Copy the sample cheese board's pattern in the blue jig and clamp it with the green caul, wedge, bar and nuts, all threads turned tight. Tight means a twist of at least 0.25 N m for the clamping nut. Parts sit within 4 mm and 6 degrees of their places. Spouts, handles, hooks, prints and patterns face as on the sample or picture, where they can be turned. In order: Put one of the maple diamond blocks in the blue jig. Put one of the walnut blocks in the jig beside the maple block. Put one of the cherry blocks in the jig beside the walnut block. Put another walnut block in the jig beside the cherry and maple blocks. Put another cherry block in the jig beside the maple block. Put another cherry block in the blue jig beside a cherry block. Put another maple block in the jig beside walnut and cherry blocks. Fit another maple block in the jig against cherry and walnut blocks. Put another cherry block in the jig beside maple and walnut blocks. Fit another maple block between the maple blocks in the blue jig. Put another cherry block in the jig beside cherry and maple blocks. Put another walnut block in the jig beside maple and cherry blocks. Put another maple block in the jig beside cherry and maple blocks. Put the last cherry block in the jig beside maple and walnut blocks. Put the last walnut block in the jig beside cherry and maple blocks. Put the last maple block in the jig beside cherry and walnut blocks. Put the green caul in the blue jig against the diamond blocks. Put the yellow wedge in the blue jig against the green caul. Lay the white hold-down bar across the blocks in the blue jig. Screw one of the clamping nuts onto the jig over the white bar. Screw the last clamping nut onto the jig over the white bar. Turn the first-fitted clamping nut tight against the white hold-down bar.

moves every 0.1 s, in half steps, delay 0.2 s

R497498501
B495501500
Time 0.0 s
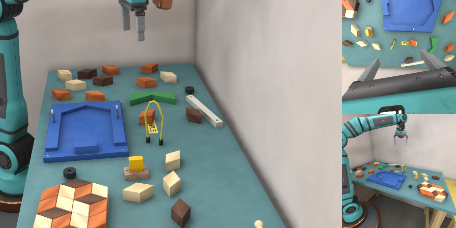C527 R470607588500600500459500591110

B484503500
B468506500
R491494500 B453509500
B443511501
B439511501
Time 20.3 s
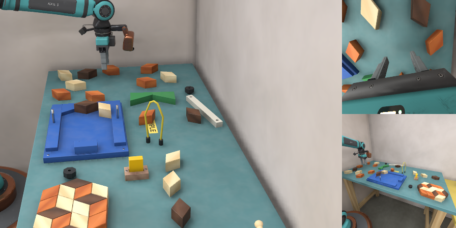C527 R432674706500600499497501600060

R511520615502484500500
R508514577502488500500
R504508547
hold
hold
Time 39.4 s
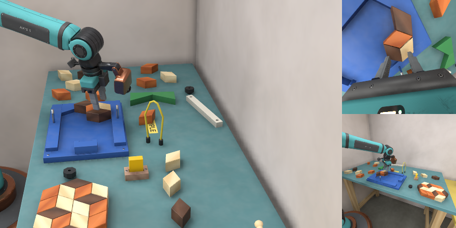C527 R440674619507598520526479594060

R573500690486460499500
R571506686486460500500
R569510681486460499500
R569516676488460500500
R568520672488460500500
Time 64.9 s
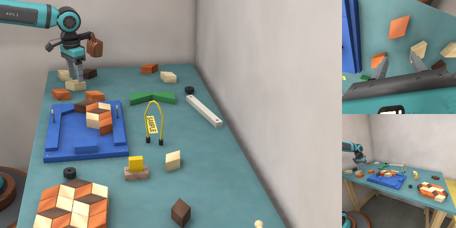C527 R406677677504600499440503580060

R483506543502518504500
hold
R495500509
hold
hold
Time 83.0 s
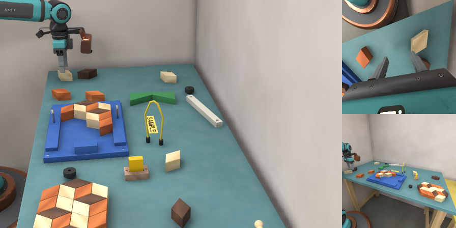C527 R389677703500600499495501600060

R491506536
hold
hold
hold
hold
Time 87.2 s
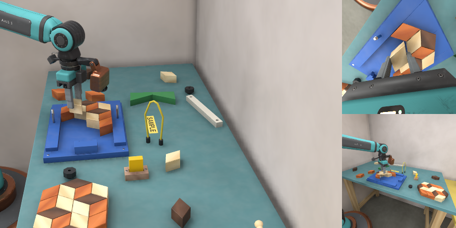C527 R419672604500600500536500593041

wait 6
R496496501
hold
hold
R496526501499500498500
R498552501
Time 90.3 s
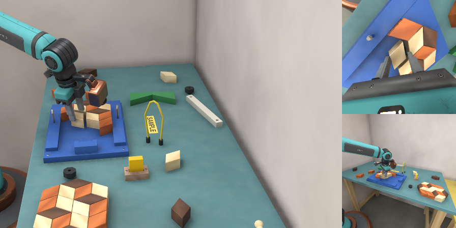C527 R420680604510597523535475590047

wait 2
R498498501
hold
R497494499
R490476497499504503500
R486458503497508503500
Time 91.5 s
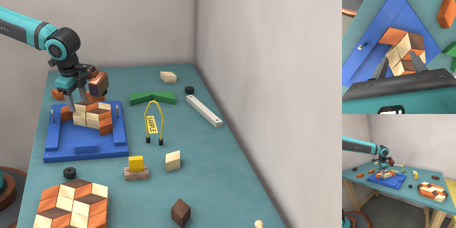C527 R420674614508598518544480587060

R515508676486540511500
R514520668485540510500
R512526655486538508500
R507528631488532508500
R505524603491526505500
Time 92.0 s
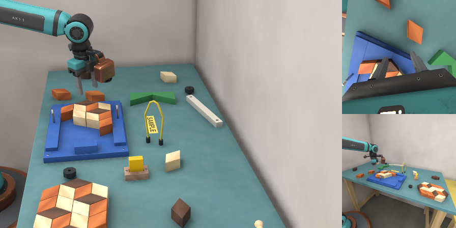C527 R423675646503600506567494574060

R503516569494518503500
R502510542
R500504521
R498502512500502500500
hold
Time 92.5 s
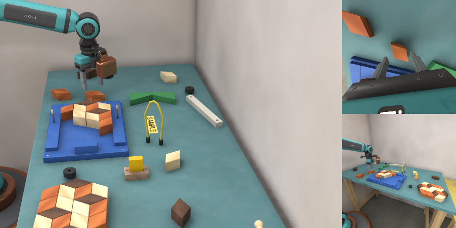C527 R424679663500600500577500564060

hold
hold
R500518497
R500538497
R500550497
R498548499
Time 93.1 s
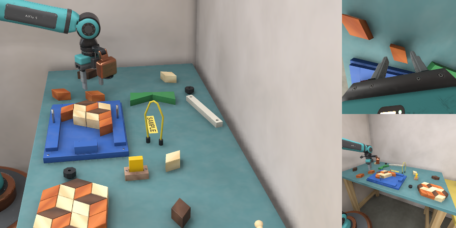C527 R424680663500600500577500563060

R498534499
hold
hold
R499500502500500500470
hold
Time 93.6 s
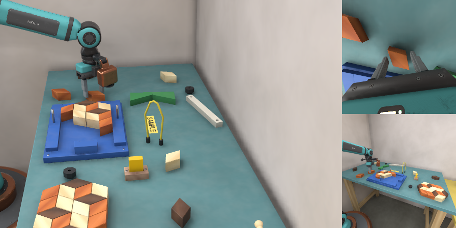C527 R424688663500600500577500563060

hold
R498498499
hold
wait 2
R496472489500494500500
R492446475500482500500
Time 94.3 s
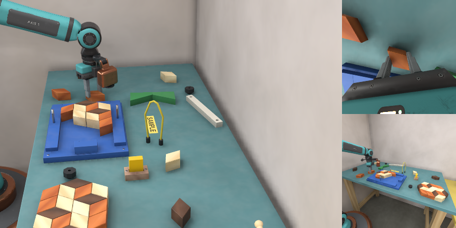C527 R425688663500600500577500563041

R484420440500460500500
R475408407500436500500
R468410379500418500500
R465422368499410499500
R464438363499406498500
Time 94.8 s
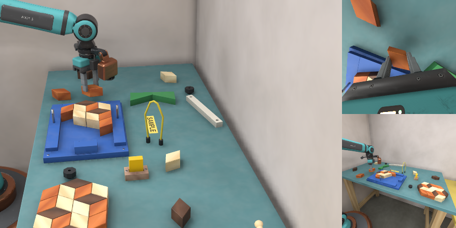C527 R423678654500600500562500578041

R463454361497404499500
R462466360498404501500
R462474359498404500500
R465480359498404500500
R464486362498404500500
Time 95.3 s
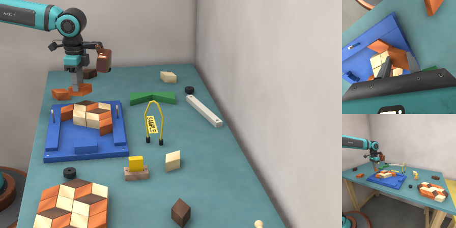C527 R416667629500600501506499600041

R465492366498408500500
R468502378498416499500
R475520406498436499500
R484536437497458501500
R490538467
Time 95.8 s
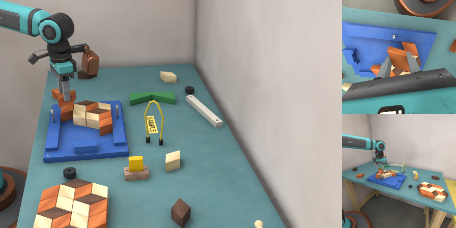C527 R410665604500600501449500586041

R495530486
hold
hold
hold
hold
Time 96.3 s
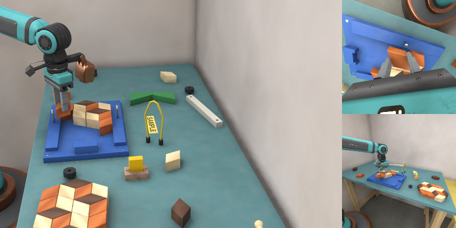C527 R409671598500600500437500578041

R500518500
R500536500501498498500
R505542504
R508534506
R508528506
R505526504
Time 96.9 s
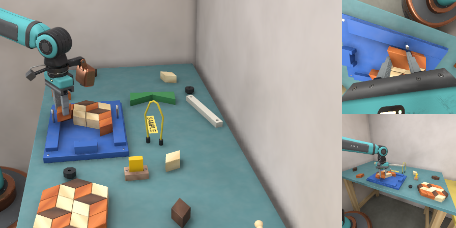C527 R409676598500600500437500578041

R500528503
R497530500
R497524500
R497516500
hold
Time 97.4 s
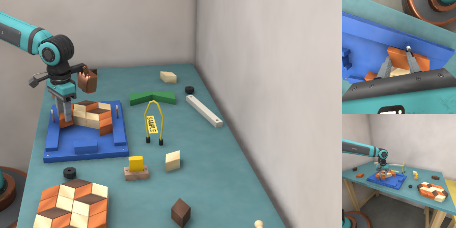C527 R410681599500600500437500578041

R497500500500500500510
R497500500500500500506
hold
hold
R499496502502500501500
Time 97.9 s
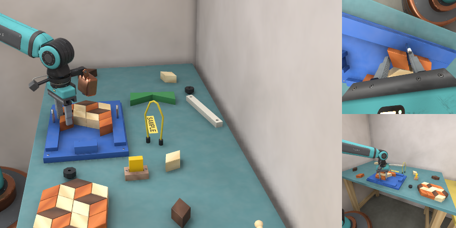C527 R410683599500600500437500578049

R499490502511500509500
R498482499520500516500
R498478499529500524500
R497480500533500527500
R495484509526500521500
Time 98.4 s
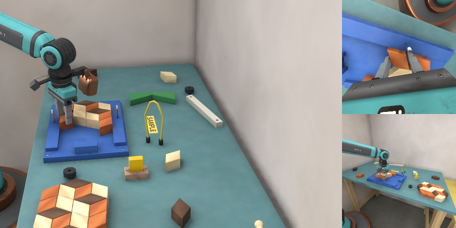C527 R410682599496600506437493577047

R494492521
R490494528
R490496531
hold
R494498513
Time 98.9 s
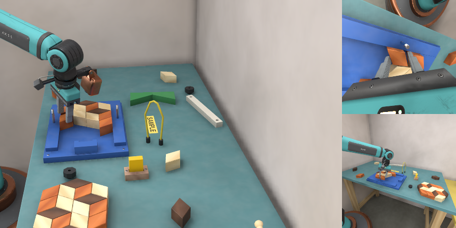C527 R409680601485597519439476575047

hold
hold
hold
R503476497
R506456502498498499500
R505450551497496495500
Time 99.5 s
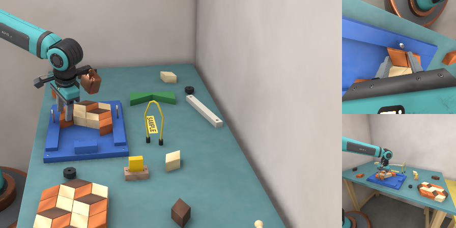C527 R409680603485597519439476575047

R501462612495494493513
R496474665494492492500
R492482689494492492500
R492488696494492492500
R491492695494492492500
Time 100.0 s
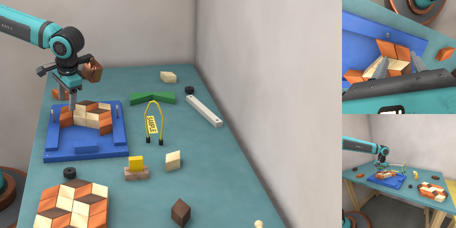C527 R410674615487598516436479574060

R493496693494490492500
R495502688495490490500
R496506685495490490500
R496508685496492490500
R495510684494492492500
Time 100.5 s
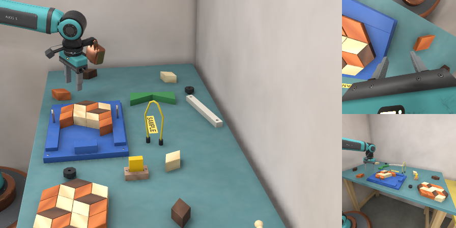C527 R409672651491599510431486571060

R497514685494492491500
R496518684493492493500
R496520682496490493500
R495522678495492494500
R495520668496492493500
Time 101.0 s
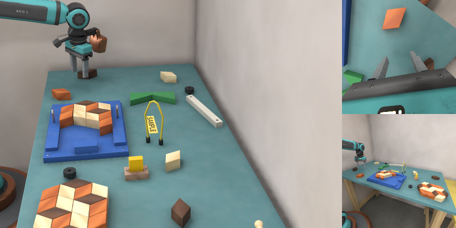C527 R409675685496600504426494567060

R496518641496494495500
R497514610498494494500
R497510574
R499506545
R499502524
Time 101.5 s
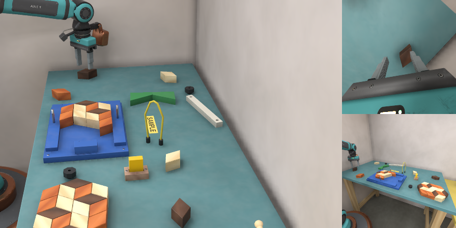C527 R409679715499600500423500564060

hold
hold
R497498500500500500500
hold
hold
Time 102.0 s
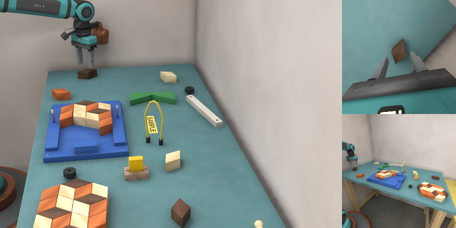C527 R408680721501600500422500563060

hold
hold
hold
R500496497
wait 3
R499520498
R500540497
R500554497
R497550497
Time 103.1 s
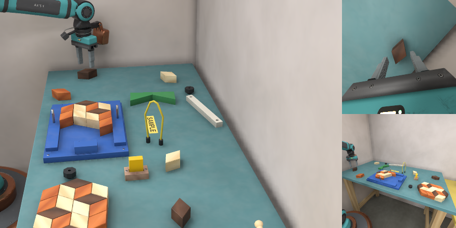C527 R409680721501600500422500563060

R499534498
hold
R499506498
R499500498500500500470
hold
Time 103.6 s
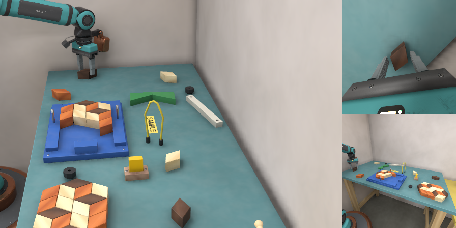C527 R409688720500600500422500563060

hold
hold
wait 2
R499476483
R503456462
R506442418500504500500
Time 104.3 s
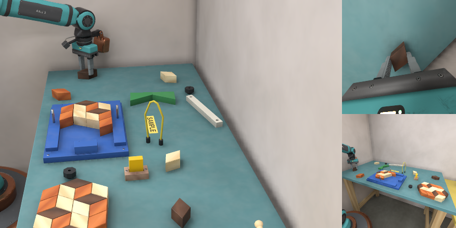C527 R409688720500600500422500563041

R509444377500506500500
R511452346500508500500
R513458331500508500500
R511460325500508500500
R512462322497508500500
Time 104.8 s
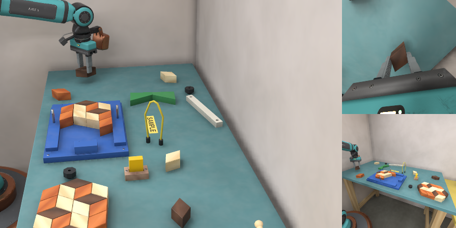C527 R411679699500600501425500566041

R511464322497508500500
R513468321497508500500
R511470321497508500500
R512472321497508500500
R513476321497510500500
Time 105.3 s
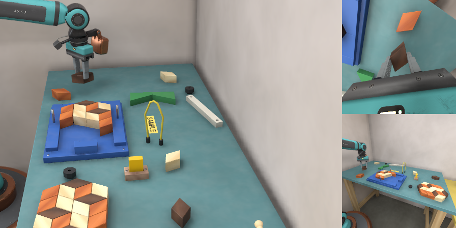C527 R413673670500600501428499569041

R512480319497510500500
R513486319497510500500
R512494317497508500500
R512500317497508500500
R512506318497508500500
